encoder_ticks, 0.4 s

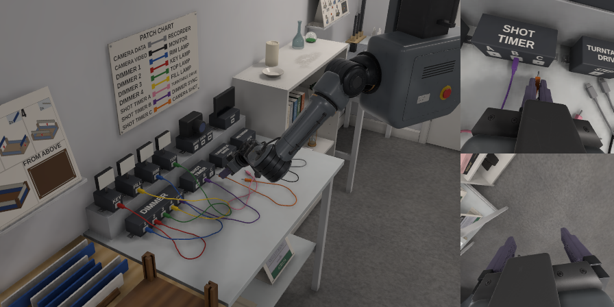R joints 83 69 -102 88 -71 -2 109, 449 -489 176, 0 0 -100, 0 -100 0, 94. L joints -5 48 -29 96 4 -52 73, 476 440 40, 57 34 -75, 51 -86 0, 10. Torso joints 538. Base. Camera -1008 1194 1126, 76 -40 -51, -47 -88 0
2993,2836,883,3052,1240,2027,3288,94,1994,2596,1722,3144,2093,1454,2881,10,538,0,0,2048

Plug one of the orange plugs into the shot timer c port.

2993,2835,883,3052,1240,2027,3288,94,2010,2587,1727,3119,2080,1467,2877,0,538,0,0,2048
